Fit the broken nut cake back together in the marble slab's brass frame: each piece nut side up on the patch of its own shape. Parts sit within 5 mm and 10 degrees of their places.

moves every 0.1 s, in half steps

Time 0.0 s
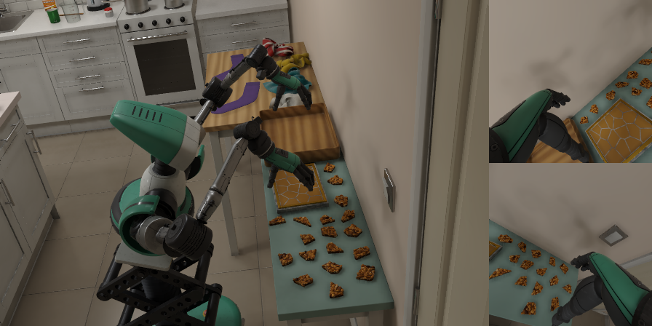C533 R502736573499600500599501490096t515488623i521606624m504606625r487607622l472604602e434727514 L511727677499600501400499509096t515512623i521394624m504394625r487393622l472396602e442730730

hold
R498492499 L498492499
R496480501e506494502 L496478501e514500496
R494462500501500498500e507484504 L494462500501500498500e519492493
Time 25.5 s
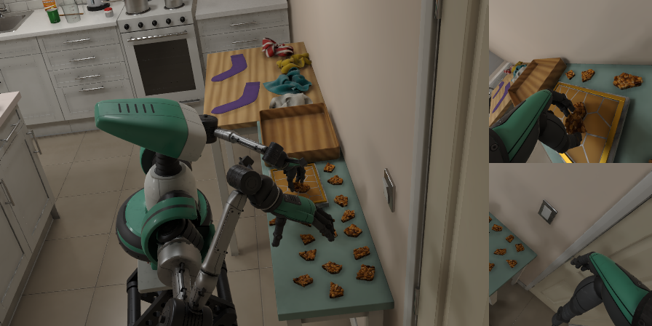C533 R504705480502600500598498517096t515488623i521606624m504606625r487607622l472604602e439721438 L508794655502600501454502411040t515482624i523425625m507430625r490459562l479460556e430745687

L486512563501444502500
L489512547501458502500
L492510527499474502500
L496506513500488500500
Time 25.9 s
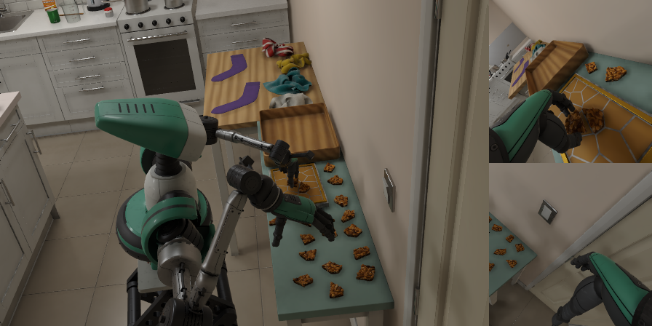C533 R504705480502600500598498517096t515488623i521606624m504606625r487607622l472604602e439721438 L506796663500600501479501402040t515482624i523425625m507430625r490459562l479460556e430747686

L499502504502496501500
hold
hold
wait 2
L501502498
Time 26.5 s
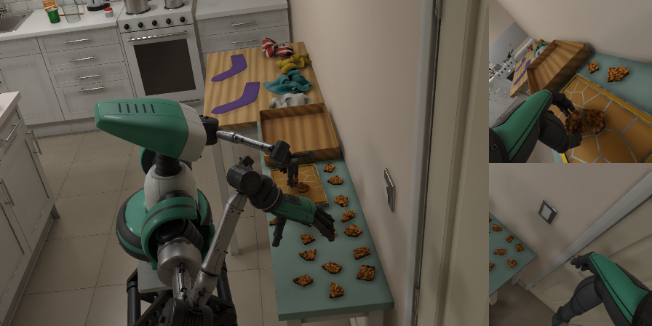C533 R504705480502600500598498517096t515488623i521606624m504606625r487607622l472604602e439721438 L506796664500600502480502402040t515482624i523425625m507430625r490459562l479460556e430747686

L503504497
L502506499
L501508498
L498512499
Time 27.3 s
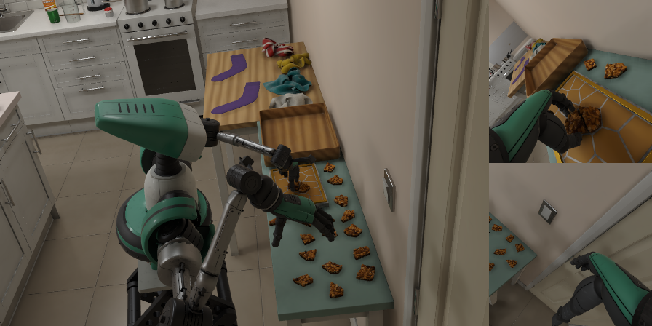C533 R504705480502600500598498517096t515488623i521606624m504606625r487607622l472604602e439721438 L506801663500600502480502402040t515482624i523425625m507430625r490459562l479460556e430749685

L502506501t500501500i500499500m500499500
Lt500502500i500498500m500499500
Lt500502500i500497500m500498500
Lt500503500i500497500m500497500
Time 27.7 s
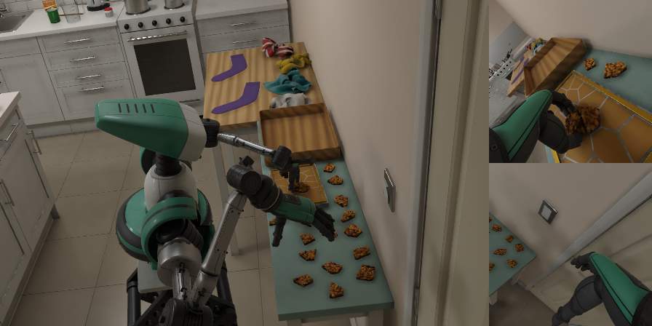C533 R504705480502600500598498517096t515488623i521606624m504606625r487607622l472604602e439721438 L506801663500600502480502402043t515484624i523424625m507428625r490459562l479460556e431749685

Lt500505500i500496500m500493500r500500501l500500501
Lt500503500m500492500r500500502l500500502
Lr500501503l500501503
Li500499500r500501503
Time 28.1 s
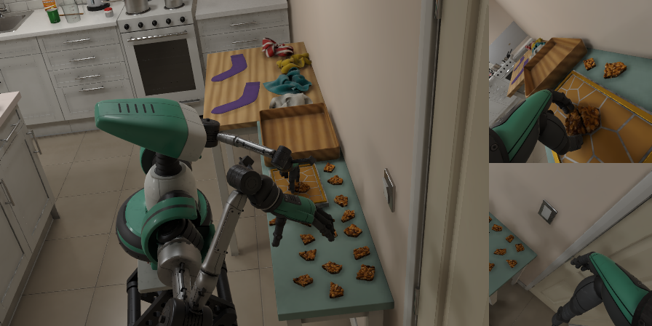C533 R504705480502600500598498517096t515488623i521606624m504606625r487607622l472604602e439721438 L506801663500600502480502402053t515487624i523420625m507420625r490459564l478460558e431749685

hold
L500498500
L500486500l501500501
L501474498e503486505
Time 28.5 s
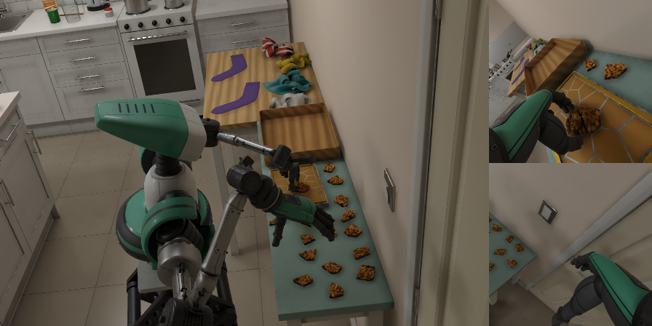C533 R504705480502600500598498517096t515488623i521606624m504606625r487607622l472604602e439721438 L507799663500600502480502402053t515488624i524420625m507419625r490460566l479461559e431749685

L502468494500504500500
L505466489500510500500t500502500i500497500m500497500
L515474471500522500500t500508500i500492500m500492500
L524484451500538500500t500513500i500487500m500487500
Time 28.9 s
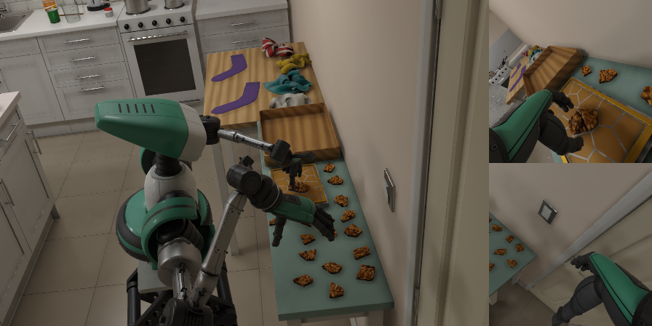C533 R504705480502600500598498517096t515488623i521606624m504606625r487607622l472604602e440721438 L509794659500600502469502405063t515492624i524414625m507414625r490460566l479461560e432746686

L534492431500554500500t500516500i500484500m500484500
L540496420500564500500
L543500415500570500500
L544500411498572499500e524502488
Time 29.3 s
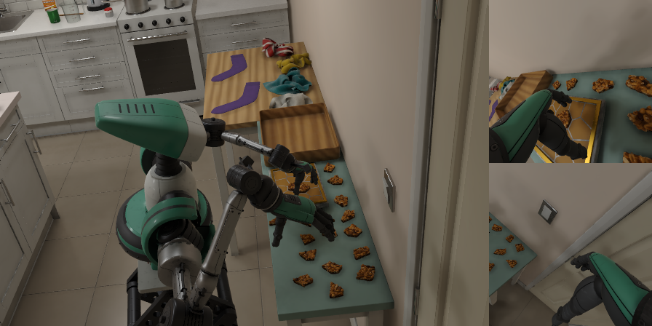C533 R504705480502600500598498517096t515488623i521606624m504606625r487607622l472604602e440721438 L517793642500600502429502429090t514506624i524400625m507401625r490460566l479461560e436748683

L544498411499570498500e527500487
L544498411499570498500e527502485
L544500411498572499500e530504484
L546498413498572499500e533504480
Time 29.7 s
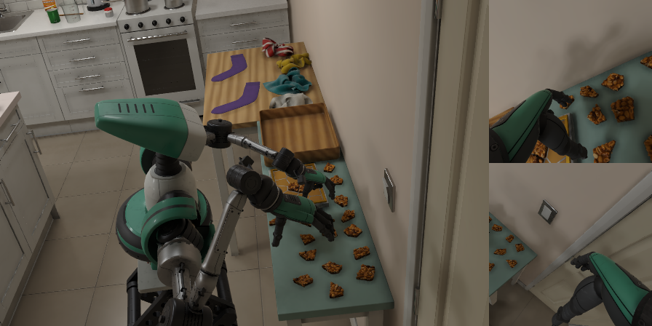C533 R504705480502600500598498517096t515488623i521606624m504606625r487607622l472604602e439721438 L526793624501600501404501473091t515506624i524400625m507401625r490460566l479461560e443748680

L546500413499570498500e536504477
L546498411499570498500
L546500411499570498500
L546498413499572498500
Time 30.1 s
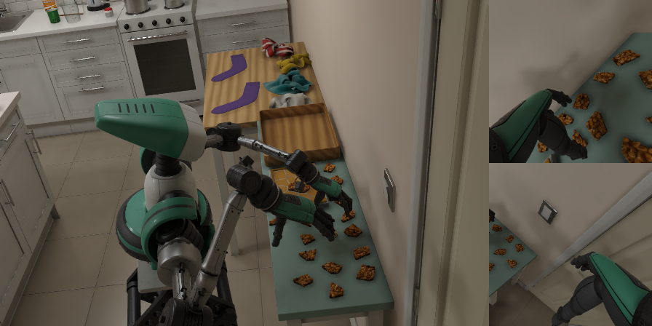C533 R504705480502600500598498517096t515488623i521606624m504606625r487607622l472604602e439721438 L536793605501600500403501524091t515506624i524400625m507400625r490460566l479461560e452749674

L546500413498572499500
L546504413498570499500
L545512415499566498500
L543518421499562498500
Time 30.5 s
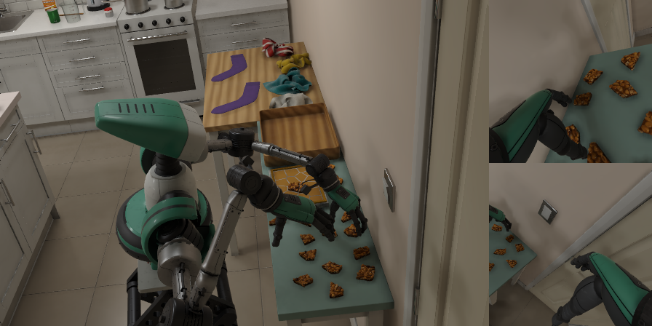C533 R504705480502600500598498517096t515488623i521606624m504606625r487607622l472604602e439721438 L544794589501600500423501563091t515506624i524400625m507400625r490460566l479461560e463749662

L536524433498552499500
L527526449498540499500
L515524471498524499500
L506518485499512498500
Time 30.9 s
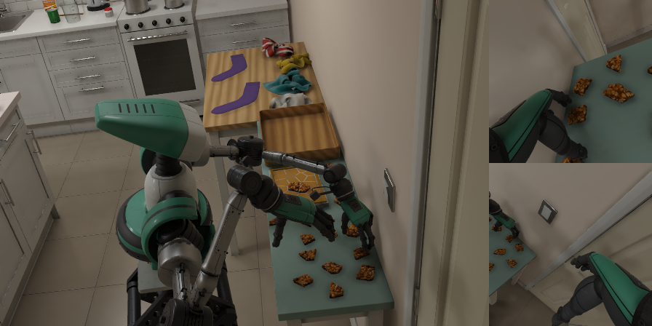C533 R505705480502600500598498517096t515488623i521606624m504606625r487607622l472604602e439721438 L550799578500600499445501584091t515506624i524400625m507400625r490460566l479461560e470751649

hold
L500502500500502500500
hold
hold
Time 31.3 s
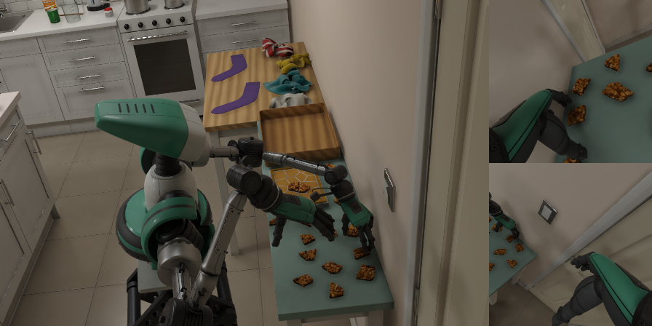C533 R504705480502600500598498517096t515488623i521606624m504606625r487607622l472604602e439721438 L550801577501600498447502585091t515506624i524400625m507400625r490460566l479461560e471752648

hold
L500508500
L498516499500498500500
L498522499e498502501
L499522502t500496500i500503500m500503500
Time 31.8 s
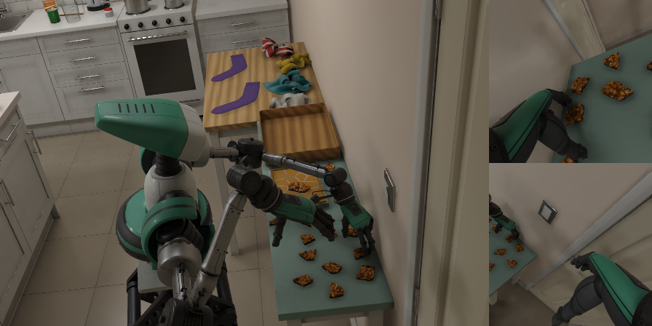C533 R504705480502600500598498517096t515488623i521606624m504606625r487607622l472604602e439721438 L550803577501600498447502585091t515506624i524400625m507400625r490460566l479461560e471753648

L501518502t500494500i500505500m500505500
L500514500t500494500i500505500
Lt500494500i500505500m500505500
L498502499t500494500i500505500m500505500
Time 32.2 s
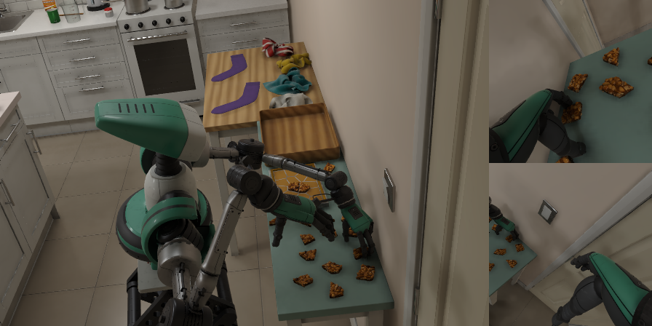C533 R504705480502600500598498517096t515488623i521606624m504606625r487607622l472604602e439721438 L550806578501600498446502584078t515499624i523406625m507406625r490460566l479461560e470753648

Lt500494500i500505500m500505500
Lt500494500i500505500m500505500
Lt500495500i500505500m500505500
Lt500495500i500505500m500505500
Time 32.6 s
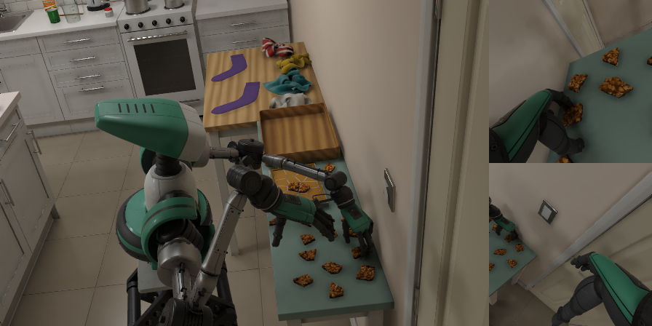C533 R504705480502600500598498517096t515488623i521606624m504606625r487607622l472604602e439721438 L550807577501600499446502584065t515492624i523413625m507412625r490460566l479461560e470753648

Lt500495500i500505500m500505500
Lt500495500i500505500m500505500
Lt500496500i500505500m500505500
Lt500496500i500505500m500505500
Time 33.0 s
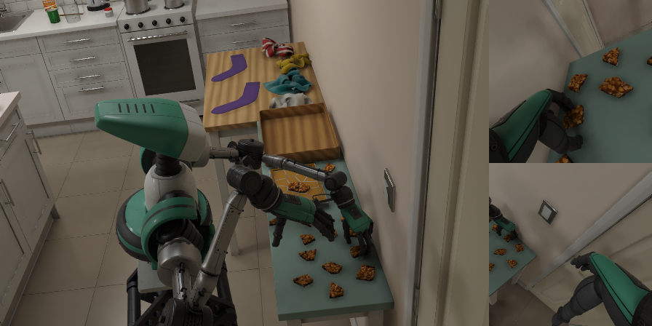C533 R504705480502600500598498517096t515488623i521606624m504606625r487607622l472604602e439721438 L550807577501600499446502584053t515486624i523419625m507418625r490460566l479461560e470753648

Lt500496500i500505500m500505500
Lt500496500i500505500m500505500
Lt500497500i500505500m500505500
Lt500497500i500505500m500505500
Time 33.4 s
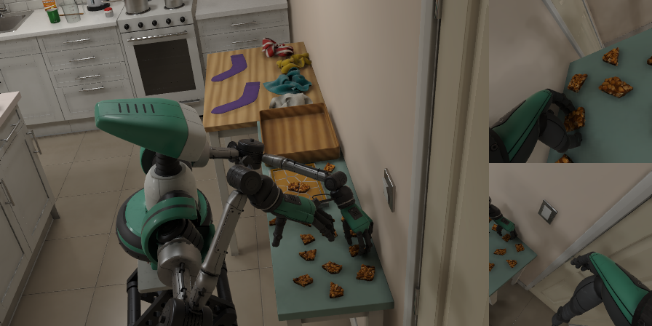C533 R504705480502600500598498517096t515488623i521606624m504606625r487607622l472604602e439721438 L550807578501600499446502584043t515482624i523425625m506424625r490460566l479461560e470753648

Lt500497500i500505500m500505500
Lt500496500i500505500m500505500
Lt500496500i500505500m500505500
Lt500496500i500505500m500505500
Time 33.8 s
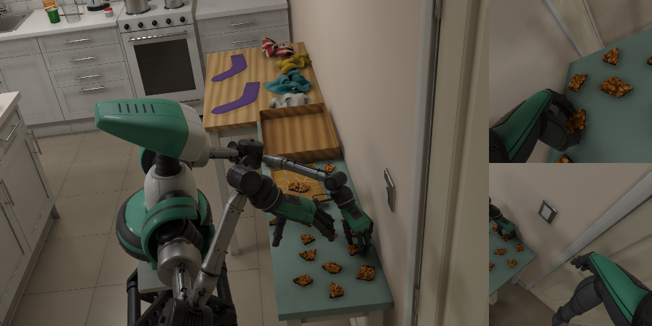C533 R504705480502600500598498517096t515488623i521606624m504606625r487607622l472604602e439721438 L550807578501600499446502584034t515479624i523431626m506430626r490460566l479461560e470753648

Lt500501500i500501500m500501500
Lt501497499i500501499m500501499r500500499l500500499
Lt501496499r500500498l500500498
Lt501494499i500502499m500502499r500500497l500500497
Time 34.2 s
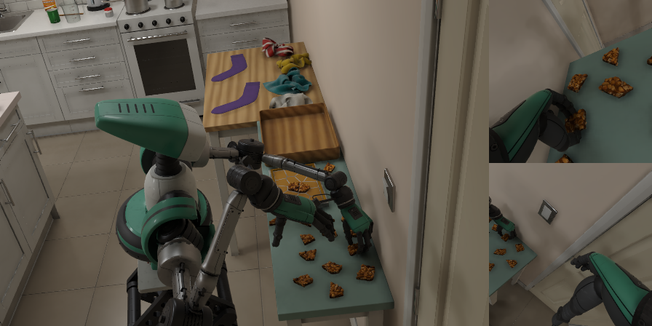C533 R504705480502600500598498517096t515488623i521606624m504606625r487607622l472604602e439721438 L550807578501600499446502584032t515478624i524431625m507431625r490460564l479461558e470753648

Lt500496500i500503500
Lr500499498l500499498
L500496500
L500478500m500502500
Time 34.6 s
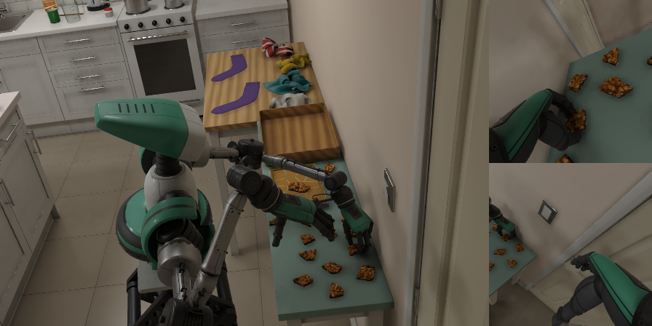C533 R504705480502600500598498517096t515488623i521606624m504606625r487607622l472604602e439721438 L550806577501600499446502584031t515478624i524432626m507431625r491459562l479460556e470753648

L499460502
L498446508500498500500
L494444515500494500500
L481456536500484500500
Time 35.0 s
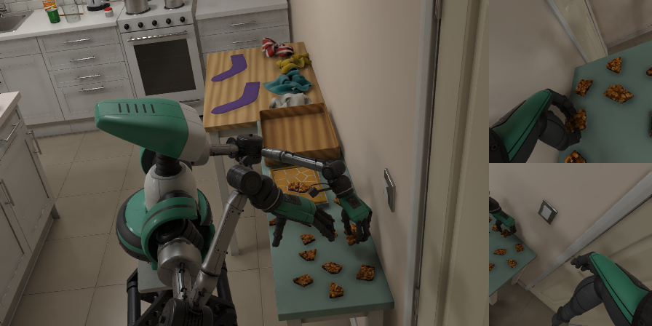C533 R504705480502600500598498517096t515488623i521606624m504606625r487607622l472604602e439721438 L549795580501600499444502583031t515478624i524433625m507432625r491459562l479460556e470750651

L472472563500472500500
L460488588499462502500
L453496605499454502500e430488590
L449500612500452500500
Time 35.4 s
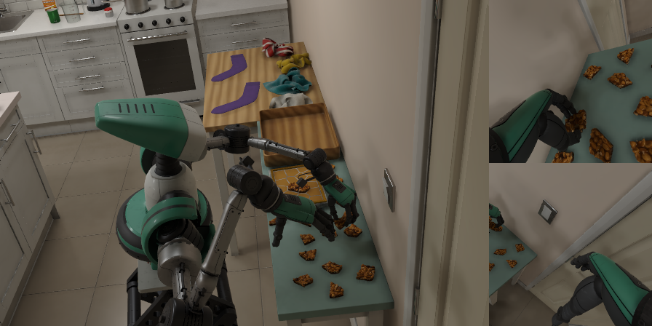C533 R504705480502600500598498517096t515488623i521606624m504606625r487607622l472604602e439721438 L541793599502600499422502563031t515478624i524433625m507432625r491459562l479460556e459748667

L447500612500452500500
L447500612499450502500
L449500614499450502500
L451500615499450502500t500496499m500502499r499500499
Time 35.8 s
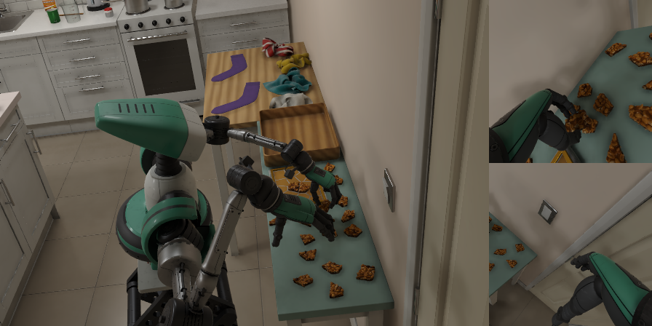C533 R504705480502600500598498517096t515488623i521606624m504606625r487607622l472604602e439721438 L530793623503600499405503531030t515478624i524433625m507432625r491459562l479460556e441745682

L451500615501450502500
L449500612501450502500
L449502612499450502500
L451502613499450502500
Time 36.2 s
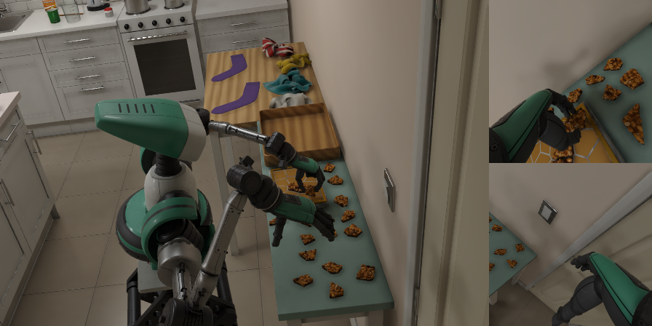C533 R504705480502600500598498517096t515488623i521606624m504606625r487607622l472604602e439721438 L519793647502600500400502495030t515477624i524433625m507432625r490459561l479460556e423739690

L451502613501452502500
L452506609501452502500
L454508601500456500500
L461512585500464500500
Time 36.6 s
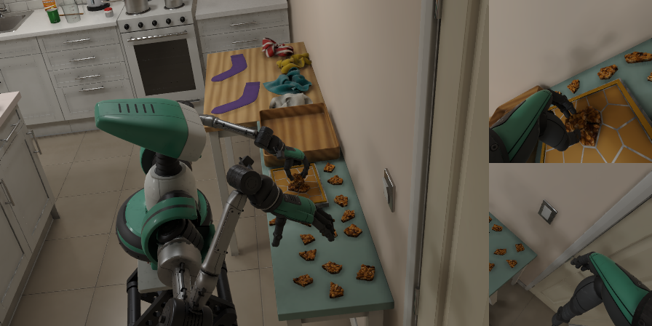C533 R504705480502600500598498517096t515488623i521606624m504606625r487607622l472604602e439721438 L510794669502600500407502463030t515477624i524433625m507432625r490459561l479460556e409732692

L471512565500472500500
L483512539501482502500
L493508519501490502500
L498504506
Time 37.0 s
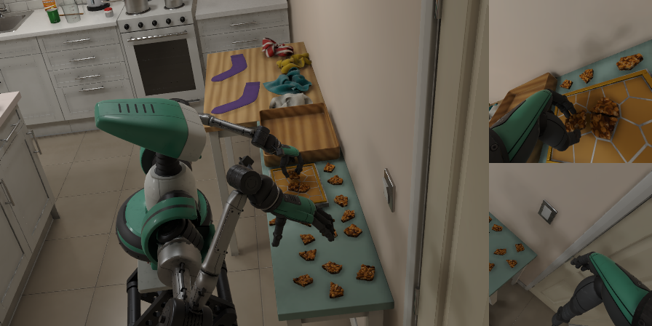C533 R504705480502600500598498517096t515488623i521606624m504606625r487607622l472604602e439721438 L506797676501600501412502452030t515477624i524433625m507432625r490459561l479460556e405729692

hold
hold
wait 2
L500504500
L500510500500502500500
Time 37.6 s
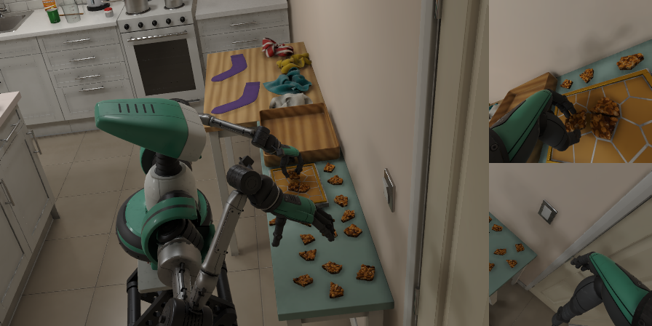C533 R504705480502600500598498517096t515488623i521606624m504606625r487607622l472604602e440721438 L506797676501600501412501452030t515477624i524433625m507432625r490459561l479460556e405729692

L498514499
L498514499
L501514498
L501512498t499497500m500501500
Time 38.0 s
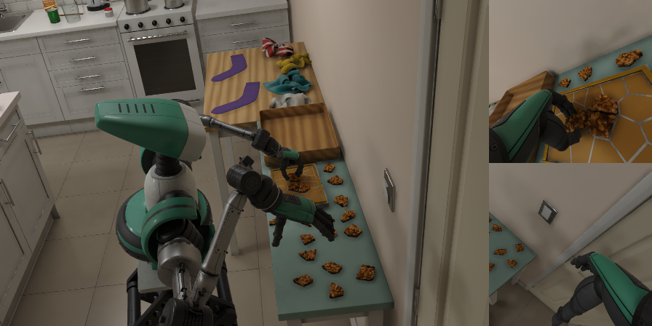C533 R504705480502600500598498517096t515488623i521606624m504606625r487607622l472604602e440721438 L506800676501600501412501453030t515477624i524433625m507432625r490459561l479460556e406730692

L501508498t500499500i500501500
L501506498t500501500i500499500m500499500
Lt500501500i500498500m500499500
Lt500502500i500497500m500498500
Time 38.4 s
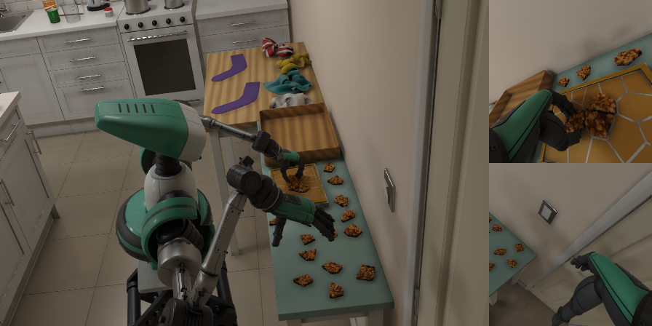C533 R504705480502600500598498517096t515488623i521606624m504606625r487607622l472604602e440721438 L506801676501600501412501453031t515478624i524432626m507432625r490459561l479460556e406731692

Lt500503500i500497500m500497500
Lt500505500i500494500m500494500r500500501l500500501
Lt500503500i500494500r500500502l500500502
Lm500496500l500501503
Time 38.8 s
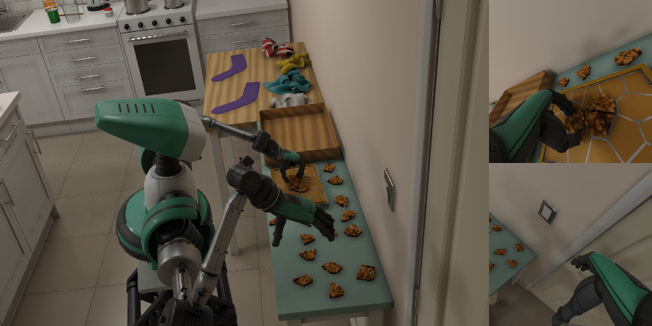C533 R504705480502600500598498517096t515488623i521606624m504606625r487607622l472604602e439721438 L506802676501600501412501453040t515482624i524427626m507427625r490459562l478460556e406731692

Lr500500502
Lr500500502
L500496500l501500501
L500486500r500500502
L500474500
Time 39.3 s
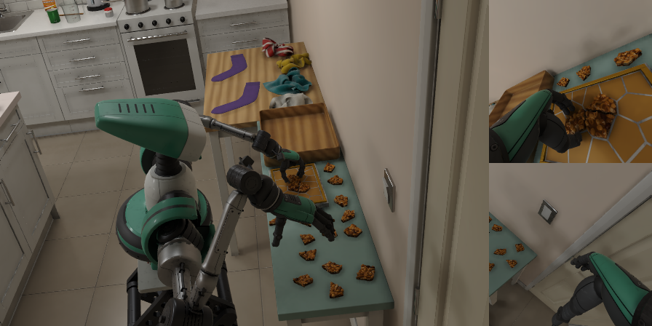C533 R504705480502600500598498517096t515488623i521606624m504606625r487607622l472604602e439721438 L506800676501600501412501453043t515482624i524424626m507424625r490459565l479461559e406730692

L500466494500504500500
L498466485500510500500t500503500i500497500m500497500
L498474464500522500500t500505500i500495500m500494500
L500482442500538500500
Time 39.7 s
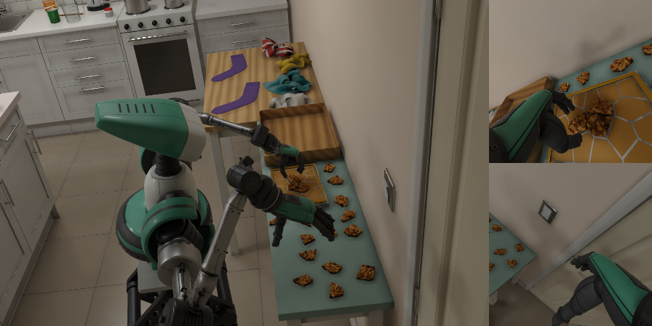C533 R504705480502600500598498517096t515488623i521606624m504606625r487607622l472604602e440721438 L506795674501600501410502457046t515484624i524423626m507423625r490459566l479461559e405729692

L501490417500554500500i500497500
L499496402501564498500
L497500393498568499500
L498500391498570499500
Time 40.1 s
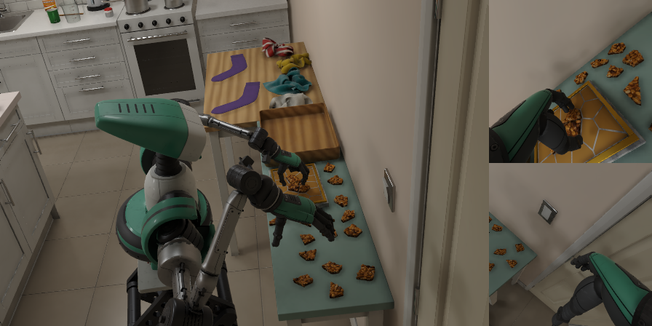C533 R504705480502600500598498517096t515488623i521606624m504606625r487607622l472604602e440721438 L506793653502600500400502502054t514487624i524419626m507418625r490459566l479461559e406730692

L500500392500570500500e540518499
L501500394500570500500e549522497
L501498394498570499500
L500500392498570499500
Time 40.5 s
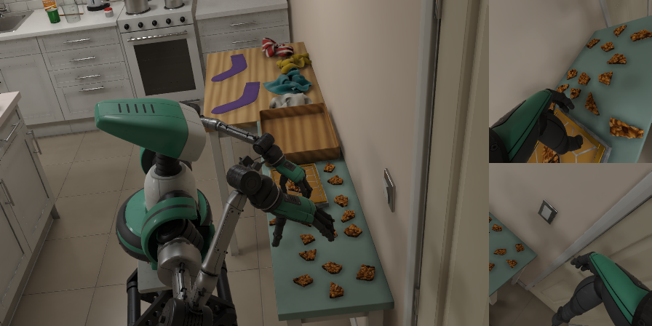C533 R504705480502600500598498517096t515488623i521606624m504606625r487607622l472604602e440721438 L506793630501600499414501551054t514487624i524419626m507418625r490459566l479461559e416735692

L500498392501570498500
L499500394501570498500
L499500394500570500500
L499498394500570500500
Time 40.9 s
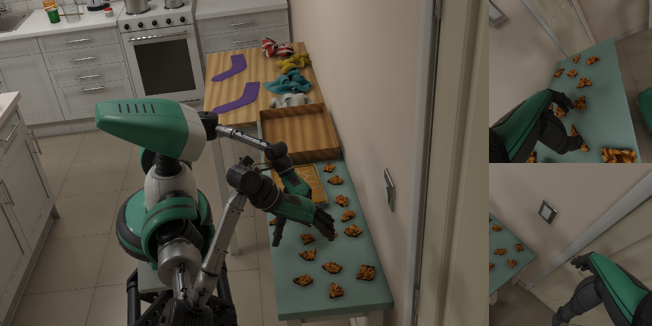C533 R504705480502600500598498517096t515488623i521606624m504606625r487607622l472604602e440721438 L506793610501600499444502583054t514487624i524419626m507418625r490459566l479461559e433744686

L500498392500570500500
L500500392498570499500e598524434
L500500392498570499500
L499500394501570498500
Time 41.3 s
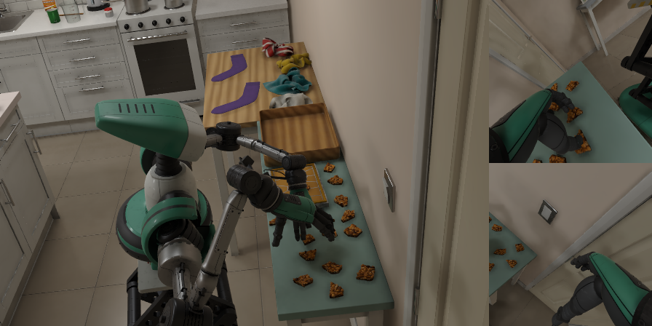C533 R504705480502600500598498517096t515488623i521606624m504606625r487607622l472604602e440721438 L506793585500600498499502600054t514487624i524419626m507418625r490459566l479461559e454749672

L500500392501570498500
L500502392500568500500
L499512396500566500500
L499520402499562498500
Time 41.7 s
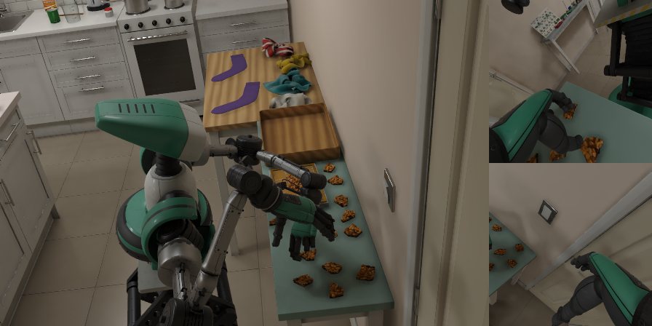C533 R504705480502600500598498517096t515488623i521606624m504606625r487607622l472604602e440721438 L505794563498600499547502588054t514487624i524419626m507418625r490459566l479461559e471752649

L498524418499552498500e538496395
L499524439498540499500
L500520465500524500500
L499516483501512498500
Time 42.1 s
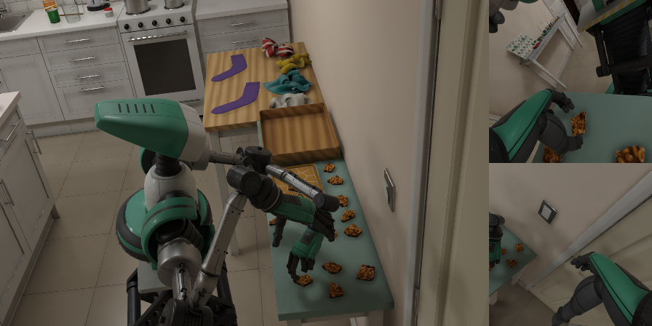C533 R504705480502600500598498517096t515488623i521606624m504606625r487607622l472604602e439721438 L505799549498600499571502570054t514487624i524419626m507418625r490459566l479461559e476751630

L500508494
hold
hold
hold
hold
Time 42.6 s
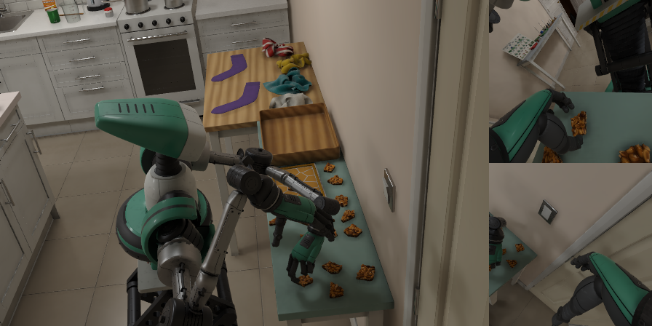C533 R504705480502600500598498517096t515488623i521606624m504606625r487607622l472604602e439721438 L505800548499600499573501569054t514487624i524419626m507418625r490459566l479461559e477752629

L500508500
L502516501
L502522501
L500522500t501496500i500503500m499503500
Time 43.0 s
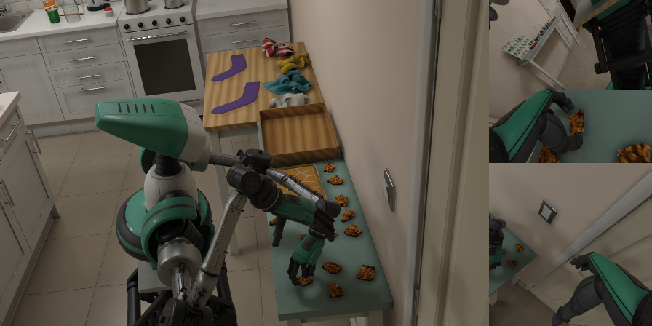C533 R504705480502600500598498517096t515488623i521606624m504606625r487607622l472604602e439721438 L506804548499600499573501569054t514487624i524419626m507418625r490459566l479461559e476753628

L498520499t501494500i500505500m499505500
L500514500i500505500m500505500
Lt500496500i500505500m500505500
Lt500497500i500505500m500505500
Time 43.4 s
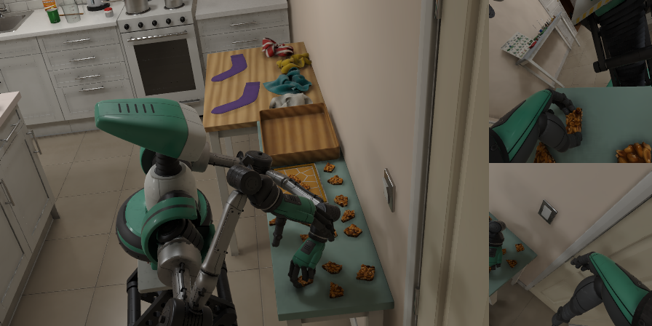C533 R504705480502600500598498517096t515488623i521606624m504606625r487607622l472604602e439721438 L505806548499600499573501569042t515482624i524424626m506425625r490459566l479461559e476754628

Lt500497500i500501500m500505500
Lt500501500m500505500
Lt499500500i500502500m500501500
Lt500496499i500504499m500501499r500500499l500500499
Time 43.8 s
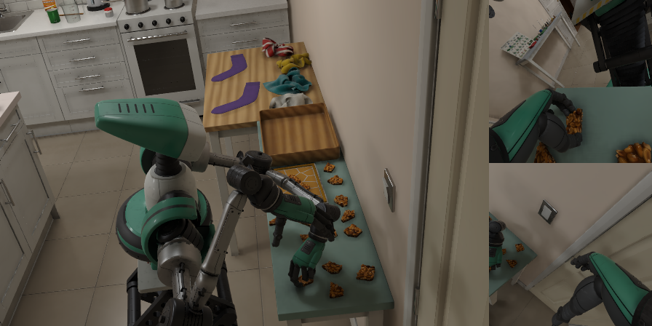C533 R504705480502600500598498517096t515488623i521606624m504606625r487607622l472604602e439721438 L505806548499600499573501569041t515483624i524426626m506428626r490459566l479461559e476754628

Lr500500497l500500498
Ll500500497
L498496499m500501500r500500497
L498480499
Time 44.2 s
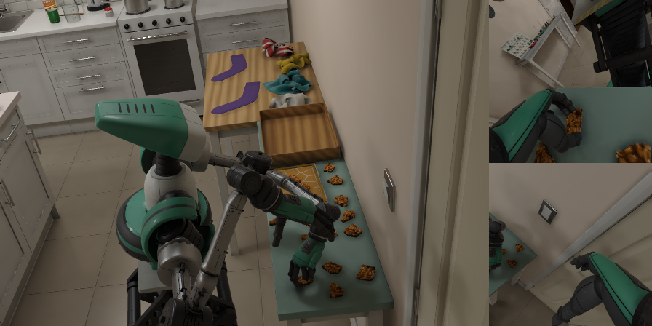C533 R504705480502600500598498517096t515488623i521606624m504606625r487607622l472604602e439721438 L505806548499600499573501569040t515481624i524426625m506428625r490459563l478460557e476754628

L499460502i499502500
L502446509500498500500
L501444519499494502500e505476526
L502456544499484502500
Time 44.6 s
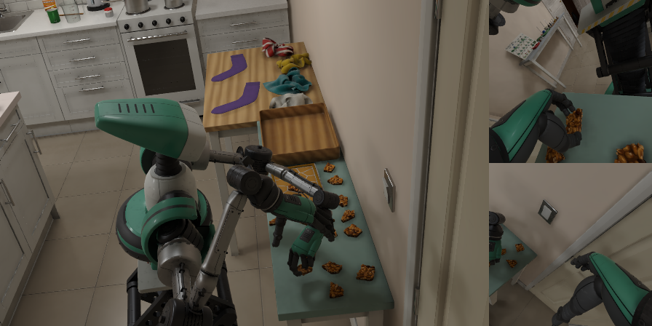C533 R504705480502600500598498517096t515488623i521606624m504606625r487607622l472604602e439721438 L506795551499600499570502571039t515481624i524426625m506428625r490459562l478461556e477751631

L503474576500472500500
L507490606500460500500
L508496625499452502500e442502623
L510500634499450502500e430496621
